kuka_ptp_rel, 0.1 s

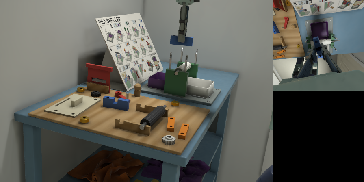R joints 31 21 2 96 -1 64 -37, 454 -233 1083, -1 1 -100, 15 -99 -1, 19. Torso joints 389. Base. Camera 116 995 1262, 36 -88 -31, -91 -40 6

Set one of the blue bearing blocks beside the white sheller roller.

PTP_REL {A1 1.53, A2 1.22, A3 -0.87, A4 -1.95, A5 0.52, A6 0.79, A7 -0.69}
GRIP(0.0)
